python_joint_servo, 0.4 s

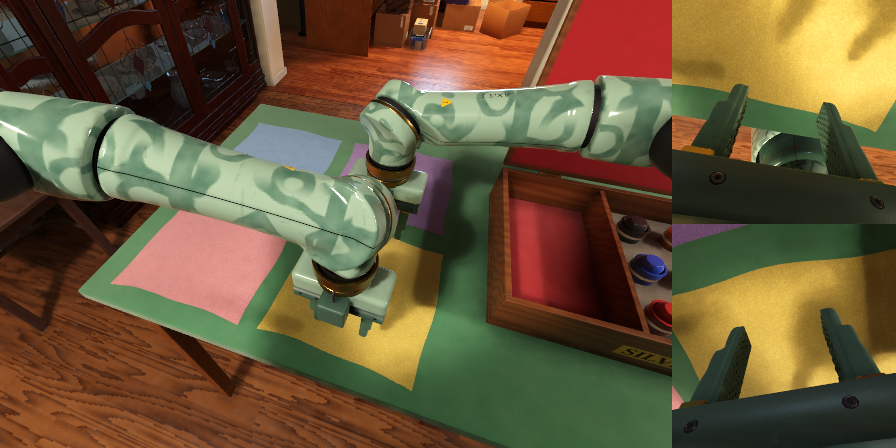R joints 104 27 -104 90 -117 93 -118, 545 -121 65, 1 -1 -100, -44 -90 0, 57. L joints 108 5 -106 108 116 -89 103, 381 -35 66, 1 1 -100, -44 -90 -1, 56. Torso joints 236. Base. Head -6 49. Camera 189 -8 487, 66 -6 -75, -10 -100 0
right.servo_j([1.821, 0.466, -1.807, 1.574, -2.036, 1.615, -2.067])
right.gripper.move(0.057)
left.servo_j([1.878, 0.084, -1.843, 1.890, 2.018, -1.552, 1.796])
left.gripper.move(0.056)
torso.move(0.236)
base.move(0.000, 0.000, 0.000)
head.move(-0.098, 0.850)

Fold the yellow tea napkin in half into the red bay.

right.servo_j([1.737, 0.456, -1.822, 1.540, -2.068, 1.540, -2.025])
left.servo_j([1.786, 0.071, -1.894, 1.850, 1.906, -1.512, 1.763])
